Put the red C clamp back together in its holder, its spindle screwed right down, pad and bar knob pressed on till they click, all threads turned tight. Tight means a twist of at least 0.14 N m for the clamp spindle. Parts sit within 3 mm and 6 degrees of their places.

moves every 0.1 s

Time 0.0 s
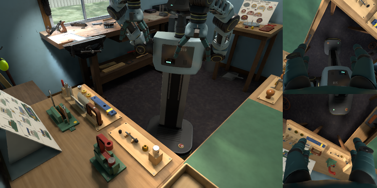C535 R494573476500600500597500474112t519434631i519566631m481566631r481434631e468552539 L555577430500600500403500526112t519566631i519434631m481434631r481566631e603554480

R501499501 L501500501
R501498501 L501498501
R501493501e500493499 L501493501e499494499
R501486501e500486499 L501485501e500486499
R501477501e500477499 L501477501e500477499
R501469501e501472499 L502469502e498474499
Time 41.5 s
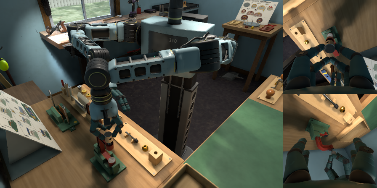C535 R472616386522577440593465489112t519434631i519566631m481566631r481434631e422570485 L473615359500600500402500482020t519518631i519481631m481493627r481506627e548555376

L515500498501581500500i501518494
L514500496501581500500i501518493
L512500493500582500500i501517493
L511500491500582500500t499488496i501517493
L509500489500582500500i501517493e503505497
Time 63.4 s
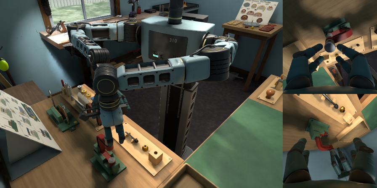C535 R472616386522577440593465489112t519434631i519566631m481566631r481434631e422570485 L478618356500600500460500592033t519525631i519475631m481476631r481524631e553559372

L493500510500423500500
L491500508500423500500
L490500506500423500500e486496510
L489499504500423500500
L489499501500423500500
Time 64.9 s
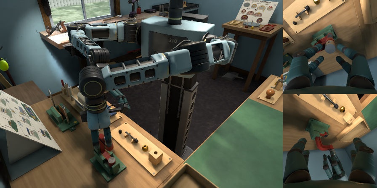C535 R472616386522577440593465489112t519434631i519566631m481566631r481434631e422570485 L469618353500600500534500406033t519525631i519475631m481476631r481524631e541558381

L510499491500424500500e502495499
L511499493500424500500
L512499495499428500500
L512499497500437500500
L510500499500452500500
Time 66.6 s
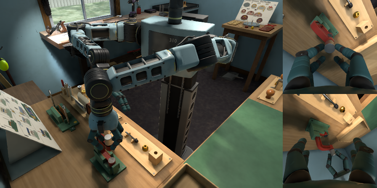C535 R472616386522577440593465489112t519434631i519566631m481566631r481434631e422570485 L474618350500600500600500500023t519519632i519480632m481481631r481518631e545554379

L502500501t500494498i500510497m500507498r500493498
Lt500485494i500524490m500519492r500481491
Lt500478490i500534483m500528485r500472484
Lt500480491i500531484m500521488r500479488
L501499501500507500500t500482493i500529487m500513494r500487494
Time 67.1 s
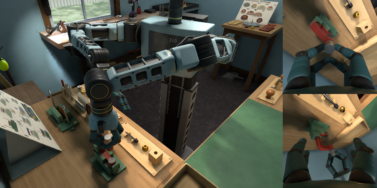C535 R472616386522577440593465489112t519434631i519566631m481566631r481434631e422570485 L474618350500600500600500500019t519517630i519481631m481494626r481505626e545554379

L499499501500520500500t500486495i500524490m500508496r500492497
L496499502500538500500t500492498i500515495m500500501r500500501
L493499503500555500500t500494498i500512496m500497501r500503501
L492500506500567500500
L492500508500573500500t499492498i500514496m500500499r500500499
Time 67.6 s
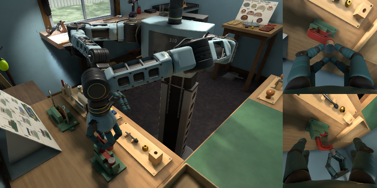C535 R472616386522577440593465489112t519434631i519566631m481566631r481434631e422570485 L472618350500600500588500453021t519518631i519481631m481492628r481508628e543557380

L494500511500576500500t499490497i500516495m500502499r500498499
L495500512500576501500t500489496i500518494m500505498r500495498
L498500513500577501500t500487496i500519493m500506498r500494498
L500500513501577500500t500486495i500520492m500507497r500494497
L503500513500577500500t500487496m500505498r500495498
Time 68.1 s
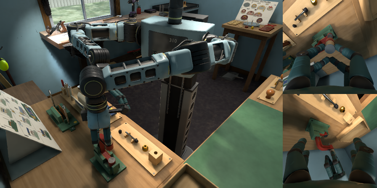C535 R472616386522577440593465489112t519434631i519566631m481566631r481434631e422570485 L469618354500600500506500400020t519518631i519482631m481493627r481506627e542558380

L505500513500577500500t500488496i500518493m500504498r500496498
L507500513500577500500e509498494
L510500511501577500500t500489496i500516494m500502499r500498499e510496494
L511500509501577500500e511498493
L513500507501577500500i500515494
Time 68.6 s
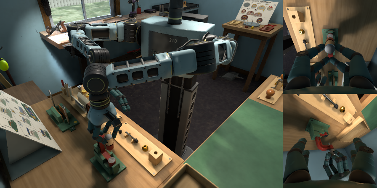C535 R472616386522577440593465489112t519434631i519566631m481566631r481434631e422570485 L471618358500600500418500443020t519518631i519482631m481493627r481506627e546557377

L514500504500577500500i500516494
L514500502500577500500
L514500499500577500500
L514500497501577500500
L512500495501572500500
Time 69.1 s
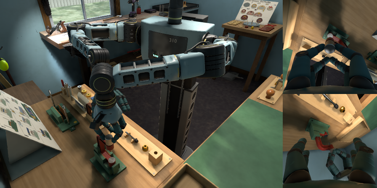C535 R472616386522577440593465489112t519434631i519566631m481566631r481434631e422570485 L476618359500600500409500541020t519518631i519482631m481493627r481506627e551557373

L510500494500563500500
L508500494500549500500
L506500496500534500500i500517494m500503499r500497499
L504499497500522500500
L503499498500515500500
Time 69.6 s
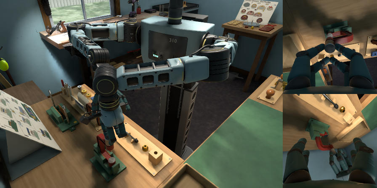C535 R472616386522577440593465489112t519434631i519566631m481566631r481434631e422570485 L478619357500600500450500586020t519518631i519482631m481493627r481506627e553559372

L503499499500511500500
L503499499500509500500
L503499500500507500500
hold
L502499500
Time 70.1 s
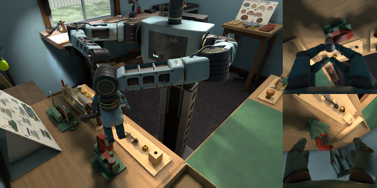C535 R472616386522577440593465489112t519434631i519566631m481566631r481434631e422570485 L478619356501600500463500593020t519518631i519482631m481493627r481506627e554559372

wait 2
Lt499491498i501514495m500501500r500499500
Lt499490497i501516494m500502499r500498499
Li501516494
Li501515495m500502499r500498499
L501499500t500493498i501510497m500497501r500503501
Lt500495499i501507498m500494502r500506502
Li501507498m500494502r500506502
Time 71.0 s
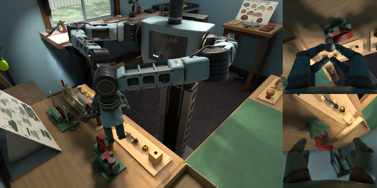C535 R472616386522577440593465489112t519434631i519566631m481566631r481434631e422570485 L478618356501600500463500593021t519518631i519482631m481491628r481508628e553559372

Li501507498
Li501507498r500502501
Lt500494498i501508497m500500499
Li501508497m500501500r500499500
Lt500495499i501506498r500499500
Lt500499500i500502500m500500501
Lt500501500i500499500m500498500r500502500
Lt500503500i500497500m500496500r500504500
Lt500505500i500495500m500494500r500506500
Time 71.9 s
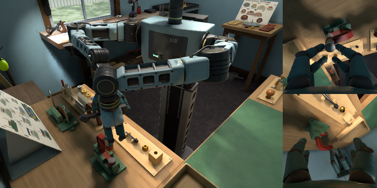C535 R472616386522577440593465489112t519434631i519566631m481566631r481434631e422570485 L478618356501600500463500593025t519521632i519479632m481485629r481514629e553559372

Lt500511499i500490499m500487501r500514501
L501500501t500508499i500492499m500488501r500513501
Lm500490501r500510501
Li500498500r500506501
hold
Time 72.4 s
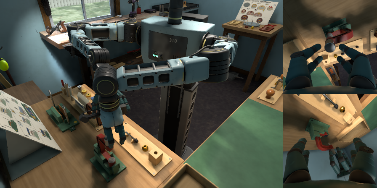C535 R472616386522577440593465489112t519434631i519566631m481566631r481434631e422570485 L478619356501600500463500593043t519530631i519471631m481472631r481528631e553560372

L502498501
L505491502
L510485503501501501500
L518483505503505503500t500499500
L525488506505510506500
L532500506508517510500
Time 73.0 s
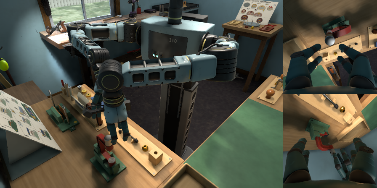C535 R472616386522577440593465489112t519434631i519566631m481566631r481434631e422570485 L482614357498600502467497594042t519529631i519471631m481472631r481529631e559557369

L537513505511523515500e558512480
L543526506513530521500e569525480
L547534508514535526500
L545539515513538531500
L539542522511539534500
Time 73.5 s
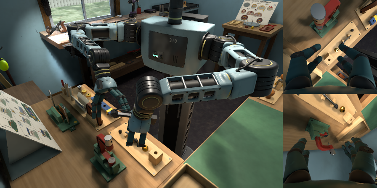C535 R472616386522577440593465489112t519434631i519566631m481566631r481434631e422570485 L497623360476595522509479597042t519529631i519471631m481471631r481529631e585566362

L528544531508538537500
L519545537506535538500
L511542539504531537500
L506537536502525534500
L503529529501519527500
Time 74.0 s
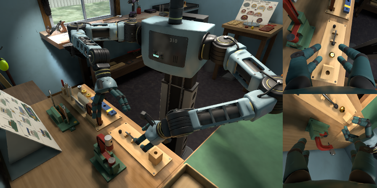C535 R472616386522577440593465489112t519434631i519566631m481566631r481434631e422570485 L504639373451574546559489580042t519529631i519471631m481471631r481529631e604583365

L502521522501513520500
L501513513
L501506507500503506500
hold
hold
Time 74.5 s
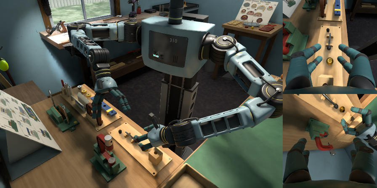C535 R472616386522577440593465489112t519434631i519566631m481566631r481434631e422570485 L504644379445564553569500573042t519529631i519471631m481471631r481529631e606588367

hold
L500500501
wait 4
L500500502
hold
hold
hold
L500507501
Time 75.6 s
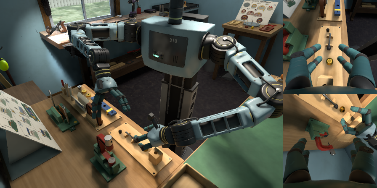C535 R472616386522577440593465489112t519434631i519566631m481566631r481434631e422570485 L504645379444564553569500573042t519529631i519471631m481471631r481529631e606589367

L499514501
L499520501500501501500
L500522502e493508500
L500521501
L501517501500500500500
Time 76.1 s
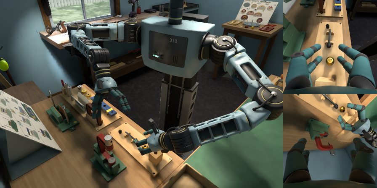C535 R472616386522577440593465489112t519434631i519566631m481566631r481434631e422570485 L503652379444564553569500572042t519529631i519471631m481471631r481529631e604591367

L501511501
hold
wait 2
L500500501
hold
Lm500507500r500492500
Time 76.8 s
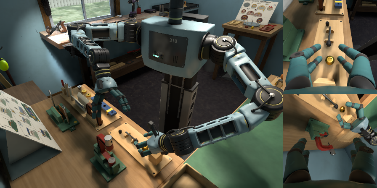C535 R472616386522577440593465489112t519434631i519566631m481566631r481434631e422570485 L503654379444564553569500572042t519529631i519471631m481472631r481529631e604592367

Lm500509500r500490500
Lm500515496r500485496
Lm500515496r500485496
Lm500515495r500485495
Lm500514494r500486494
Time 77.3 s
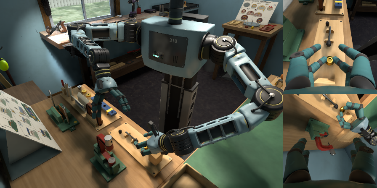C535 R472616386522577440593465489112t519434631i519566631m481566631r481434631e422570485 L503654379444564553569500572042t519529631i519471631m481486628r481514629e604592367

Lm500514494r500486494
hold
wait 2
R502501500498499505500 L501491501
R504503500495497510500 L501482501
R506506499492495519500 L500469500
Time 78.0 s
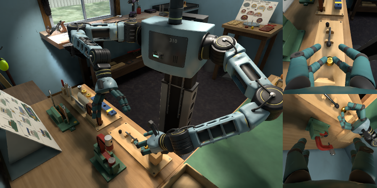C535 R472616386521577439594467490112t519434631i519566631m481566631r481434631e422570485 L503653379444564553569500572042t519529631i519471631m481487628r481513628e604592367

R508509498489493526500 L499460499
R510512497487492535500 L496456491
R511513495485491541500 L492458482
R512513494485490545500 L487467471
R513512494486491547500e518502455 L482478461e473493492
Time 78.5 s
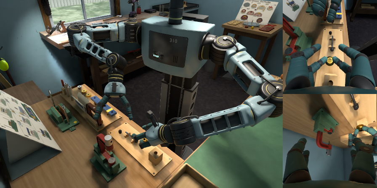C535 R475621384494569428599512503112t519434631i519566631m481566631r481434631e424571476 L501638375444564553569500572042t519529631i519471631m481487628r481513628e604587366

R513511494487492549500 L478488452
R514510494489493550500 L474493446
R514509495490495550500 L471495448e449508497
R514508495492496551500 L469496454e444518502
R515508496493498551500 L465498467e443522507
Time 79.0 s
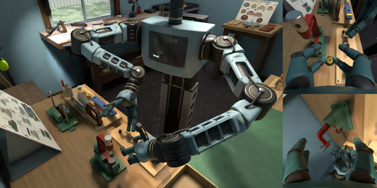C535 R479625381464544418571570506112t519434631i519566631m481566631r481434631e435572456 L491634355445564554570500572042t519529631i519471631m481487628r481513628e588588364

R515508496495500551500 L463499480e443524512
R515507496496502548500 L466500491e450519513
R512506494497504544500 L473501498e461514512
R504505486497504537500 L484502501
R496504478498504529500 L492501502
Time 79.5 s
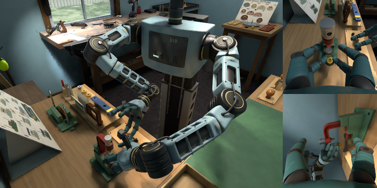C535 R483628378445510417517599501112t519434631i519566631m481566631r481434631e455576439 L480634349445564554570500572042t519529631i519471631m481487628r481513628e570595368

R491502476499503519500
R489500480
R491500488
hold
hold
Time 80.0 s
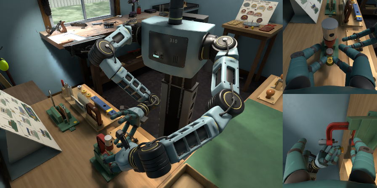C535 R480628370442500418500600500112t519434631i519566631m481566631r481434631e460577437 L479634349444564553569500572042t519529631i519471631m481487628r481513628e570595368

L500499502
R500499501
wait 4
R499500502
L500499503
hold
hold
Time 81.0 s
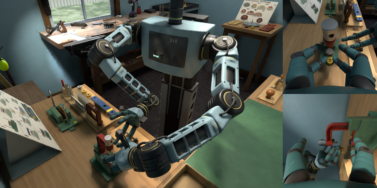C535 R480628370442500418500600500112t519434631i519566631m481566631r481434631e459577437 L479634350444564553569500572042t519529631i519471631m481487628r481513628e570595368

hold
R500499502
hold
Rt500505500i500495500m500495500r500505500 L500498502
L495498506499500499500
Rt500505500i500495500m500495500r500505500 L490498511
Rt500504500i500496500m500496500r500504500 L485498516498500498500
R499499500t500503501i500495501m500495501r500505501 L482497518498500497500
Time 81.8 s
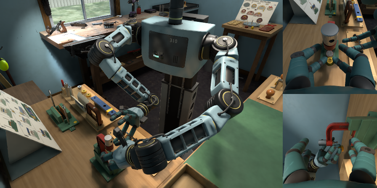C535 R480628370442500418500600500103t519440631i519560631m481560631r481440631e459576437 L476634352445565553569500572042t519529631i519471631m481487628r481513628e569595368

R494499495t500511502i500483503m500483503r500517503 L483496517
R489499488500500501500t500503500i500495501m500495501r500505501 L486495514499500498500
R485500482t500509501i500487502m500487502r500513502 L491495510
R484500479t500495499i500507498m500507498r500493498 L495494506
R484500480t500495499e493507504 L499493503
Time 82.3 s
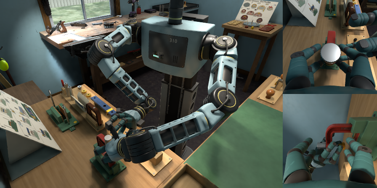C535 R476628365442500419500600500084t519449633i519549634m481549634r481452634e459576437 L471633356447567552569499572042t519529631i519471631m481487628r481513628e566594369

R485499482e490512506 L500493502
R487499485e489514507 L501494502
R489499487e490512507
R493499491e496508503
Re496505503
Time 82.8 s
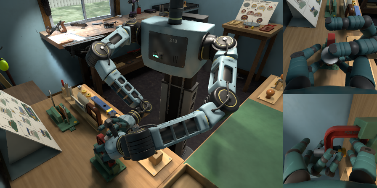C535 R471628359442500419500600500098t519443631i519557631m481557631r481443631e455580439 L471631356447567552569499572042t519529631i519471631m481487628r481513628e566594369

hold
hold
R500499502499500500500
hold
hold
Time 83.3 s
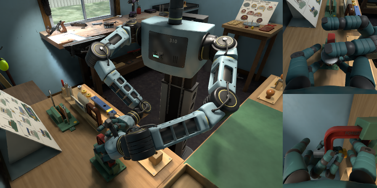C535 R471628358442500419500600500098t519443631i519557631m481557631r481443631e455581440 L471631356447567552569499572042t519529631i519471631m481487628r481513628e566594369

hold
hold
Rt500511500i500489500m500489500r500511500
hold
Rt500511500i500489500m500489500r500511500
Rt500499500i500501500m500500499r500499500
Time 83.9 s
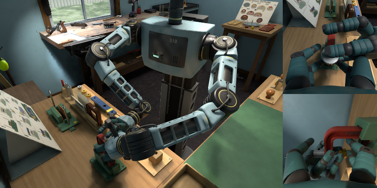C535 R471628358442499419500600500076t519454632i519547632m481550631r481450631e455581440 L471631356447567552569499572042t519529631i519471631m481487628r481513628e566594369

Rt500504500i500492501m500489501r500510501
Rt500514500i500476499m500472500r500527499
Rt500527497i500459493m500456494r500544493
Rt500524497i500463491m500454492r500546492
Rt500491500i500515500m500493500r500507500
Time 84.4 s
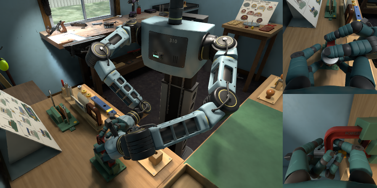C535 R471628358442499419500600500022t519476630i519514628m481548632r481452632e455581440 L471631356447567552569499572042t519529631i519471631m481487628r481513628e566594369

Ri500529503m500492499r500507499
Ri500531502m500491499r500509499
Ri500513500m500489499r500511499
Rm500487499r500512499
Ri500499500m500486499r500513499
Ri500499500m500485500r500515500
Rm500484500r500516500
Rm500483500r500517500
Rm500481500r500518500
Rm500480500r500520500
Rm500479500r500521500 L501498501
Rm500478500r500522500
Rm500476499r500523499 L501497501
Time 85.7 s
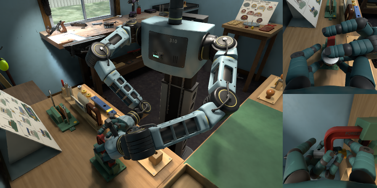C535 R470628358442499419500600500068t519458631i519542631m481548630r481452630e455581439 L471631356447567552569499572042t519529631i519471631m481487628r481513629e566594369

Rm500475499r500524499 L501496501
Rm500474499r500525499
Rm500473499r500527499 L501496501
Rm500472498r500528498
Rm500471498r500529498
Rm500470498r500530498
Rm500469497r500531497 L501497501
Rm500468497r500532497
Rm500467497r500533497
Rm500466496r500535496
Rm500465496r500536496
Rm500464495r500537495
Rm500463495r500538495
Rt500486500i500513500m500475501r500525501
Rt500484500i500516500m500479503r500521503 L501499501
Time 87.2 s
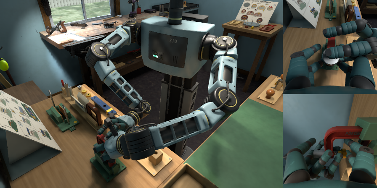C535 R470628358442499419500600500069t519458631i519543631m481548631r481452631e455581440 L471630356447567552569499572042t519529631i519471631m481488628r481514629e566593369

Rm500481503r500519503
Rm500483503r500518503 L502500501
Rm500484502r500516502 L502500501
Rm500486502r500514502
R502500503m500488501r500512501
R507500510m500490501r500510501
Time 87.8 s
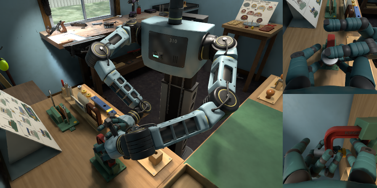C535 R471628359442500418500600500099t519443631i519558631m481549634r481451634e455581440 L471630356447567552569499572042t519529631i519471631m481487628r481513629e566594369

R514500519m500492501r500509501
R521500530m500493500r500507500
R523500534m500495500r500505500
R520499530m500500499r500503499e504501498
R514499520m500511498r500490498
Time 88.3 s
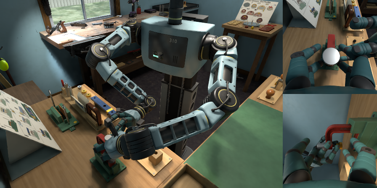C535 R477628368442500418500600500099t519442631i519558631m481544634r481456634e455582440 L471630357447567552569499572042t519529631i519471631m481488628r481514629e566594369

Rm500513498r500487498
Rm500510498r500489498
R502499503m500506498
Rr500497499
hold
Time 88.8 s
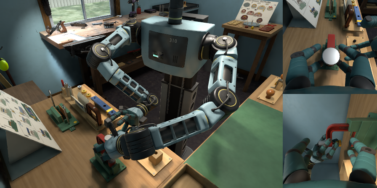C535 R479628371442499419500600500099t519442631i519558631m481557631r481443632e456581439 L471630356447567552569499572042t519529631i519471631m481488628r481514629e566593369

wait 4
R501500500
hold
hold
R501499501
hold
hold
R501498504500501494500t500511500i500488500m500488500r500511500 Lm500506497r500493497
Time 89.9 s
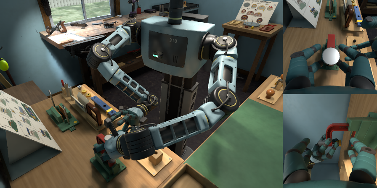C535 R479628371442500419500600500099t519443631i519558631m481558631r481443631e456582439 L471630356447567552569499572042t519529631i519471631m481488628r481514629e566593369

R501498509499502487500m500487500 Lm500501500r500501500
R501497515497504477500t500511500i500488500m500488500r500511500 Lt500502500i500498500m500498500r500502500
R500497521496506468500t500511500i500489500m500488500r500510500 L502500500t500501500i500499500m500498500r500503500
R499497526494510460500t500511500i500488500m500488500r500511500 L507500495t500499500i500501500
R498496529493514454500t500511500i500488500m500488500r500511500 L514499489t500499500i500501500r500501500
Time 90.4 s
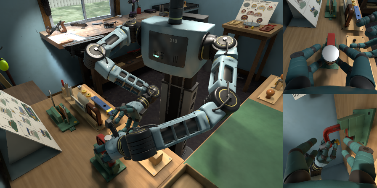C535 R480628376440515422530595496065t519460632i519541631m481541631r481458632e450584443 L472631356447567552569499572043t519529631i519470631m481484628r481517629e566593369

R496496531492518452500t500511500i500488500m500488500r500511500 L523498480
R495497531492522452500t500512500i500488500m500488500r500511500 L529498475500499498500m500493501r500507501
R494499531492526454500t500505500i500490500m500494500r500512500e485526524 L529498476501495493500m500489502r500510501
R495503530492530455500t500506500i500495500m500495500r500505500e490528522 L524497483502490487500m500489502r500510501
R495508527492533458500t500502500i500499500m500499500r500503500 L518496492503482479500m500492502r500507501
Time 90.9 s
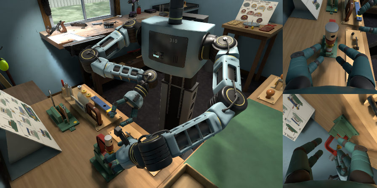C535 R478629389439551439578553467036t519474632i519526631m481527631r481473632e442593453 L482630347449570550564493576042t519529631i519470631m481475630r481526630e570592367

R497514524493536460500t500506498i500494498m500493498r500506498 L513495499503476473500
R498520521493539463500t500501500i500498500m500497500r500503500e506528510 L512495502503469468500m500497501
R499525519494542466500r500502500e506516504 L512496504502465466500
R501528517494544469500e505504497 L513496503501461466500
R502528516496545472500e505500495 L514496503499459467500
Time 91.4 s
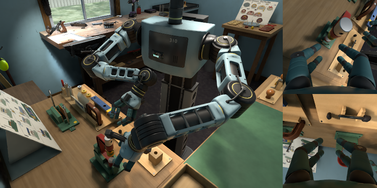C535 R477638397444575465564512424032t519476632i519524631m481524631r481476631e443602457 L487629347465587534519472594042t519529631i519471631m481471631r481528631e574586365

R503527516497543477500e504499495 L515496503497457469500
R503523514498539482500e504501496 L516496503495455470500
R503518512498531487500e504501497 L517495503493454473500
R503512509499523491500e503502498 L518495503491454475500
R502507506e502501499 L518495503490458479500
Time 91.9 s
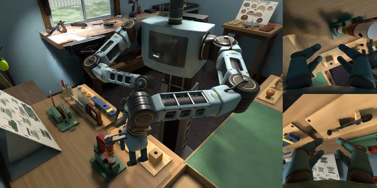C535 R478646402450586487525500403032t519476632i519524631m481524631r481476631e445602455 L493628347487598512454483587042t519529631i519471631m481471631r481528631e574579363

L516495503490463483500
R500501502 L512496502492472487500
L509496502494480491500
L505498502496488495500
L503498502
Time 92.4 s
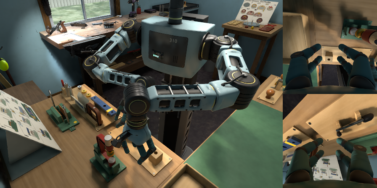C535 R478647402451586489522500402032t519476632i519524631m481524631r481476631e445602455 L498627347499600501428499569042t519529631i519471631m481471631r481528631e573576363

hold
hold
hold
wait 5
R501500498500495500500e497492498
R503500494500489499500e493483496
